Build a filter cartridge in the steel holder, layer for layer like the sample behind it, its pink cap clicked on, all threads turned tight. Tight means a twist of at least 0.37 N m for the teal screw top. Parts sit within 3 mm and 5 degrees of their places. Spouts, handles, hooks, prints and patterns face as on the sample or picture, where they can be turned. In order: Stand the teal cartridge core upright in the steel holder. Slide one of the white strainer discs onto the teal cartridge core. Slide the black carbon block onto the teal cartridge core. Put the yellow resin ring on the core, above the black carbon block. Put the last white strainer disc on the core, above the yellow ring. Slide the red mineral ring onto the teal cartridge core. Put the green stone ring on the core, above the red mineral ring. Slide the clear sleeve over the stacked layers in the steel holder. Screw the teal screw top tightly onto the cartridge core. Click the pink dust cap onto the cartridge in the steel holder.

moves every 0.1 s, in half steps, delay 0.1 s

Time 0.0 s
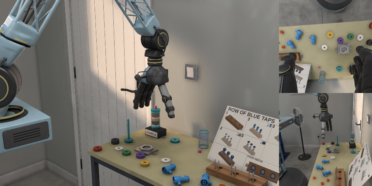C514 R513599579501600500438500579152t500408676i530590678m500590678r470590678e452449523

hold
R497502503500498500500t500503500i500497500m500497500r500497500
R494506509502496499500t500507500i500493500m500493500r500493500
R489512520505490497500t500510500i500490500m500490500r500490500
R485518527507486498500t500510499i500490499m500490499r500490499
R479522536507482498500t500509499i500490499m500490499r500490499
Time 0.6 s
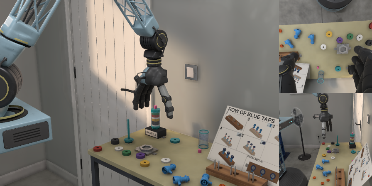C514 R512600581501600502436499577145t500414677i530583679m500583679r470583679e452449523

R478526542509478496500t500508500i500490500m500490500r500490500
R475528545512474495500t500507500i500490500m500490500r500490500
R475528545514474495500t500507500i500489500m500489500r500489500
R475528543513474497500t500507500i500489500m500489500r500489500
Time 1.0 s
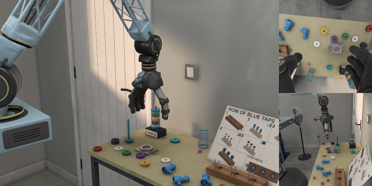C514 R508605589503600508425497566122t500425676i530570678m500570678r470570678e455451525

R475528543515472497500t500507499i500489500m500489500r500489500
R478528540515472497500t500508499i500489500m500489500r500489500
R478528540515472497500t500509500i500488500m500488500r500488500
R480526540515472499500t500509500i500488500m500488500r500488500
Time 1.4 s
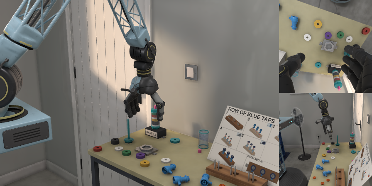C514 R503611598503598517414494551100t500433676i530557678m500557678r470557678e460454524

R478526538513472499500t500510500i500488500m500488500r500488500
R480526538514474501500t500510500i500488500m500488500r500488500
R478526540514474501500t500510500i500495500m500495500r500495500
R482528539514472501500t500510500i500495500m500495500r500495500
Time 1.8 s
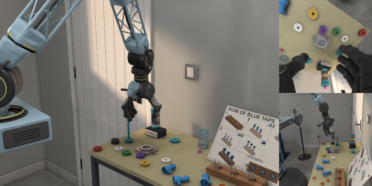C514 R499616606499597526406491532076t500443676i530542678m500542678r470542678e467460522

R480528538514472501500t500511500i500496500m500496500r500496500
R480528538514472501500t500512500i500497500m500497500
R480528540514474503500t500503500i500498500m500498500
R480530540514474503500t500513498i500492499m500492499r500492499
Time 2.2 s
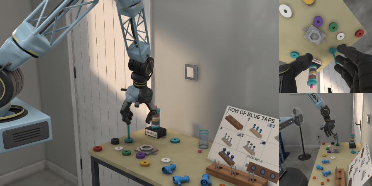C514 R495622614493594534402488513059t500455676i530537678m500537678r470537678e478469518

R479532542513472505500t500502500i500499500m500499500r500499500
R481532543513472505500t500502500
R479534544511474505500t500500501r500504500
R479534542509478504500i500502500m500502500
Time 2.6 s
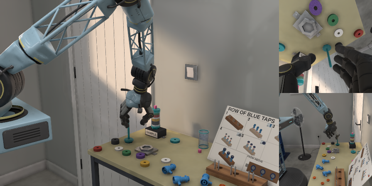C514 R490628622483590539401485492050t500461676i530534678m500534678r470534678e489483515

R481532537509480504500t500501500
R487528528508486502500
R489524518504494501500
R493514513
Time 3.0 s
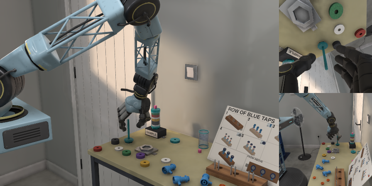C514 R487634630475588541404483478052t500461676i530536678m500536678r470537678e497496516

hold
hold
R500500498
hold
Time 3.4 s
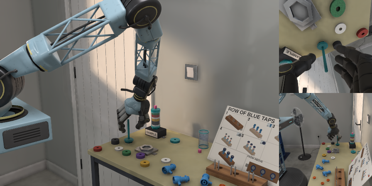C514 R486636631475587541404483477051t500462676i530536678m500536678r470537678e498497518

R499498498t500502500i500498500m500498500r500498500
R497490497t500506500i500495500m500495500r500495500
R494482501t500509500i500491500m500491500r500492500
R493484513t500511500i500489500m500489500r500490500
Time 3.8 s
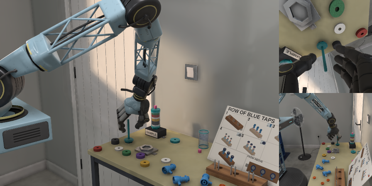C514 R485635631475587541404483477046t500464676i530533678m500533678r470534678e497497517

R492492525t500504499i500498500m500498500r500499500
R493502535t500514496i500493499m500493499r500493499
R495506540t500502500i500498500m500498500r500498500
R494508534t500501501i500497500m500497500r500496500
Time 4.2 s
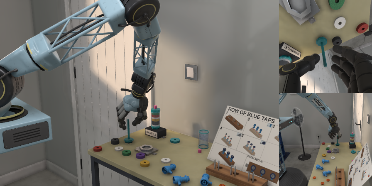C514 R484634637475587541404483477025t500477674i530525678m500525678r470526677e497497522

R496506526t500502500i500498500m500498500
Rt500513495i500492498m500492498r500493498
Rt500499500i500499500m500499500r500499500
Rt500496502i500501501m500501501r500500501
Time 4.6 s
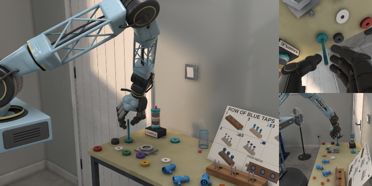C514 R483635641475587541404483477016t500481673i530520677m500520677r470522677e497498525

hold
Ri500501501m500501501
R500498502500502498500t500502500i500497500m500497500r500497500
Rt500501500i500499500m500499500r500499500
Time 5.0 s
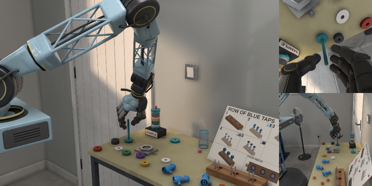C514 R483635641475587542404483478024t500475676i530522678m500522678r470523678e496497526

Rt500504499i500498499m500498499r500498499
Rt500501500i500498500m500498500r500498500
Rt500504500i500495500m500495500r500495500
Rt500504500
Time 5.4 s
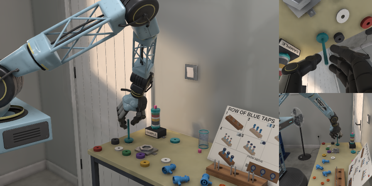C514 R483635641476588542404484478019t500477675i530520678m500520678r470521678e496497526

Rt500504500i500495500m500495500r500495500
Rt500504500i500495500m500495500r500495500
Rt500504500i500495500m500495500r500495500
Rt500504500i500495500m500495500r500495500
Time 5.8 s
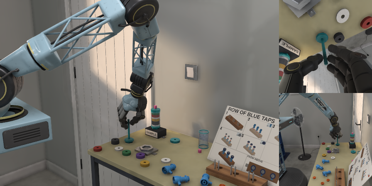C514 R483635641476588542404484478009t500482675i530514678m500514678r470515678e496497526

Rt500499500i500495500m500499500r500495500
Ri500495500r500495500
Rm500500499r500495500
Rt500505499i500499499m500496499r500499499
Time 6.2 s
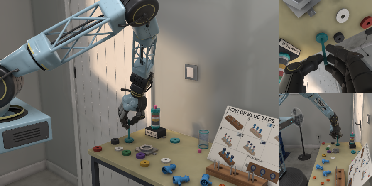C514 R483635641476588542404484478009t500481676i530508678m500513679r470509678e496497526

Rt500509497i500498498m500494498r500499498
Rt500512496i500497498m500492498r500498498
Rt500510496m500492497
Rm500491497
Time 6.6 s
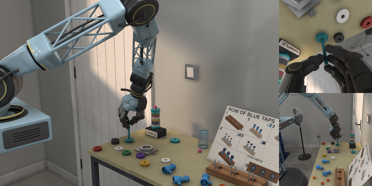C514 R483635641476588542404484478005t500485675i530506676m500514679r470507676e496497526

Rt500508497m500490496
Rr500499500
hold
R500496500
R503488497500496500500
R506478491500492500500
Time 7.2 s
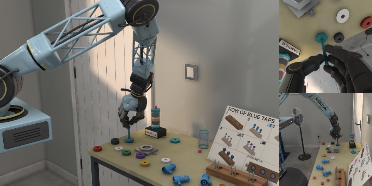C514 R483634641476588542404484478005t500486675i530505676m500514679r470505676e496496526

R518470476500488500500
R530464460500482500500e509504445
R545466443500474500500
R553472433500468500500
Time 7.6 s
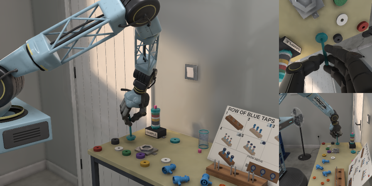C514 R486629636473588540406484471005t500486675i530505676m500514679r470505676e497496519

R559484424500466502500
R560490424500468502500i500499500m500489496
R554500431500472502500
R545506443500478500500
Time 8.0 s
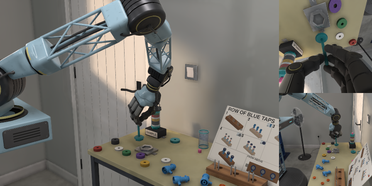C514 R499625620464588532416484449005t500486675i530504676m500514679r470505676e501505501

R530514462500486500500
R518514478
R506510491498498500500
hold
